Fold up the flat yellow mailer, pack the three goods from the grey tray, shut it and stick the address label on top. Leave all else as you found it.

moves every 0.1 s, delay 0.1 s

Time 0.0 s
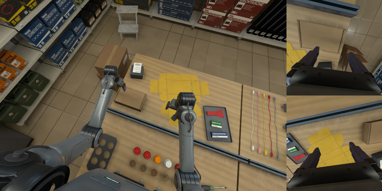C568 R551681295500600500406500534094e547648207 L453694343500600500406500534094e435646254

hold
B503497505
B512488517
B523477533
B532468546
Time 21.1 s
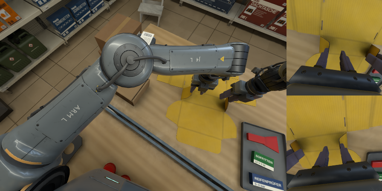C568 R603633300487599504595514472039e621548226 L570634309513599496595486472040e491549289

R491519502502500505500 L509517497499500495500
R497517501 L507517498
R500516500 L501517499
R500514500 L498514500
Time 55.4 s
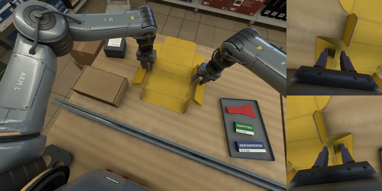C568 R576640327490599504594510468040e597550255 L506640351510599497594489469040e441549313

R517490494e508491491 L483490505
R519494493500500500480e508492492 L481494506500500500480e488493499
R525500491499500499500 L475500508501500502500e487494499
R529504490499500497500 L471503510501500503500
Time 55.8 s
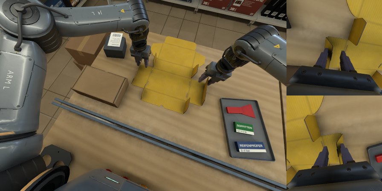C568 R585636324491600503594510468040e601546251 L498636354510599497594490468040e435546313

R519503493 L480503507
R506501498 L493501502500500501500
hold
R500500500499500500480 L500500500500500501480
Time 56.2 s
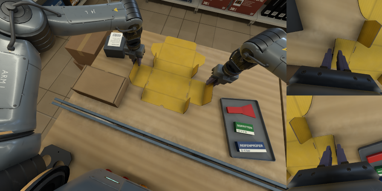C568 R591637322493600503594507468020e603546249 L491637356507600497595492468020e431545313

hold
R500500500500500500500
hold
hold
hold
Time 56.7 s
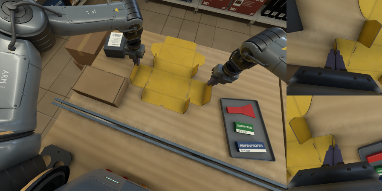C568 R591637322493600502594507467006e603546249 L491637356506600497595493468006e431545313

R499496501500500499500 L501496500501500501500
R498491501500500497500 L502491500501500502500
R496484502499500496500 L505484499501500503500
R494479503498499495500 L507479498501500504500
R489476504498499495500 L511476497502500505500
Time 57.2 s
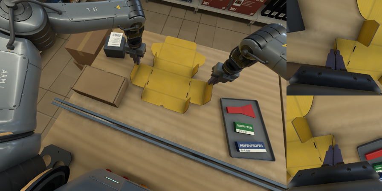C568 R591633322497600501594504467006e601544250 L492633356503600499595496468006e433543312

R485476505498500495500e478480509 L515476495502500506500
R479478507498500495500e473478511 L521478493502500505500e531481490
R477480508498499495500e472483512 L524480493502500505500e533482487
R476484508498499495500e470487512 L524484492502500505500e533487487
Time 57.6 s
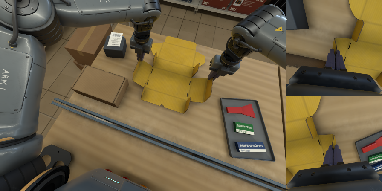C568 R585623324506600498594493467006e591536255 L497623354494600502595506468006e444536309

R476488508498499496500e469488511 L524488492502500504500e533491487
R477491507499499496500 L522491493501500504500e531492486
R481494506499499497500 L519494494501500503500e527496488
R488497504499499498500 L512497496501500502500
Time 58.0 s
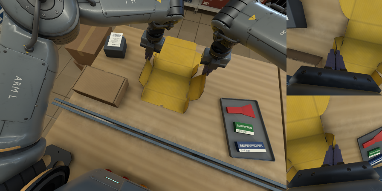C568 R575618328514599495593485467006e578531260 L507618351486599505594515468006e459531303

R495500502500499500540 L504500499500500500540
R504501499501499502540 L496501502499500498540
R511503496501499503540 L490503504499499497540
R516505494501500504540 L485505505499499496540
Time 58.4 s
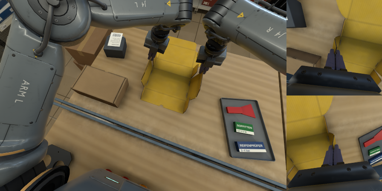C568 R573617328515599495593484468006e575531261 L509617350485599505593516468006e462531302

R518508493501500505540 L481508506498500495540
R519510494502499505540 L480510506498500495540
R517510495502499504528 L483510505498500496528
R510506496501500503500 L490506503
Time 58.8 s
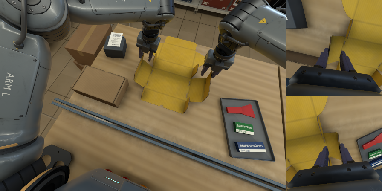C568 R580620326509600497594490468046e585532256 L502620352491600503594509468046e451531306

L497502501500500499500
hold
hold
R501500500
